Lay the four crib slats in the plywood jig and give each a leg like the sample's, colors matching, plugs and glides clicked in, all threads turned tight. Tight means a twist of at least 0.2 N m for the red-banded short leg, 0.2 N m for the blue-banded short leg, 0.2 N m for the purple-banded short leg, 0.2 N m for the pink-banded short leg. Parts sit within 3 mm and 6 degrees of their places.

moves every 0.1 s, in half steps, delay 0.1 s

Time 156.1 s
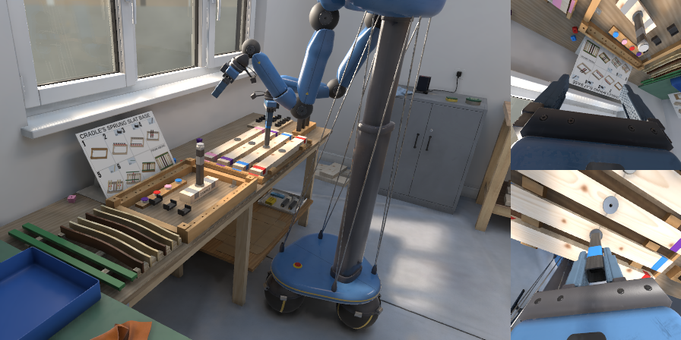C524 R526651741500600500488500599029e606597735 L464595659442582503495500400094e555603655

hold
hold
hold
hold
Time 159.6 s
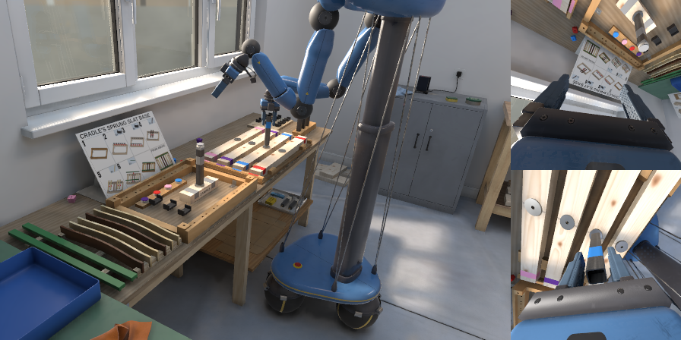C524 R526652741500600500599500512043e606597735 L464595659442582503495500400094e555603655

R503494498500500500460
R502494499500500500460
R500498500500500500460
R500498500500500500462
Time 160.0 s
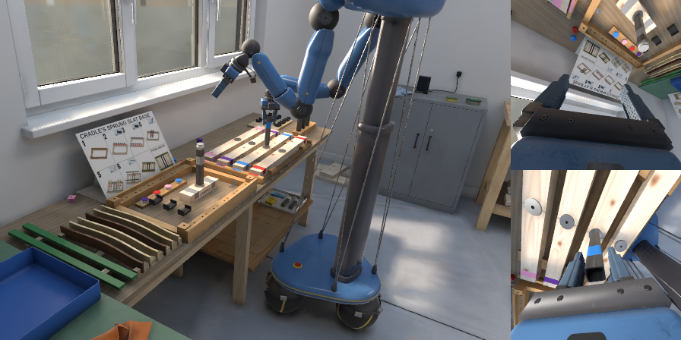C524 R527651740500600500599500512038e606597735 L464595659442582503495500400094e555603655

hold
hold
R502500499500508500500
R502500499500548500500
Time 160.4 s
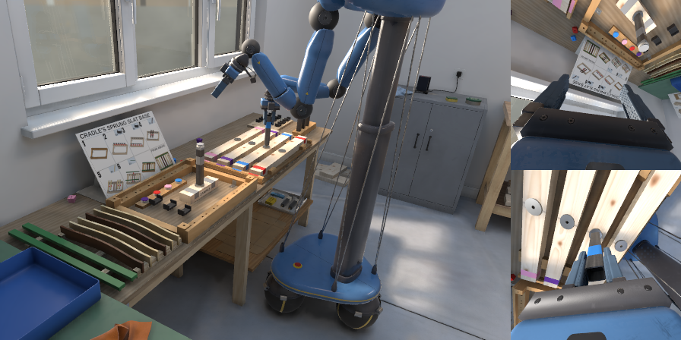C524 R527651740500600500599500511029e606597735 L464595659442582503495500400094e555603655

R500500500500590500500
R500500500500608500500
R501500502500612500500
R503500501500612500500
